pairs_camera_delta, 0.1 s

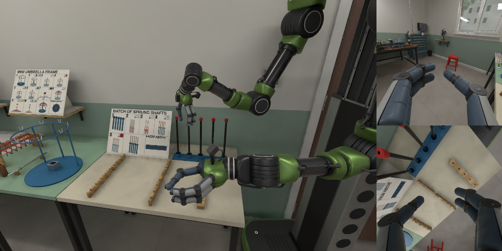R -14 -24 898, 3 92 40, 57 31 -76, 60, tips 0 -39 145, 12 38 146, -12 38 147. L -34 155 446, -87 28 -40, -48 -32 82, 16, tips 0 17 146, 12 -16 147, -12 -16 146. Base. Camera 1364, -2 -92 -40

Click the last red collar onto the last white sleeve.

done
